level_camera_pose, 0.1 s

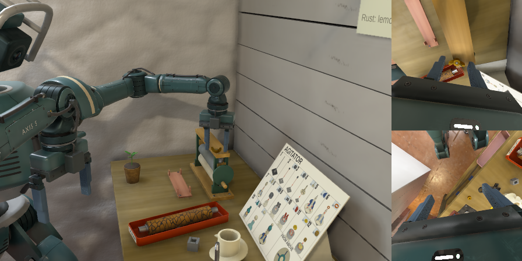R -258 400 691, 0 100 0, 42 0 91, 110. L 74 487 1214, 0 100 0, 97 0 -26, 52. Base. Camera 675, 0 33 94, 100 -1 0
R436600423500600500542500591110 L518622553500600500597500474052 B500500500

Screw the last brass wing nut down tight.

L518616553500600500597500476052
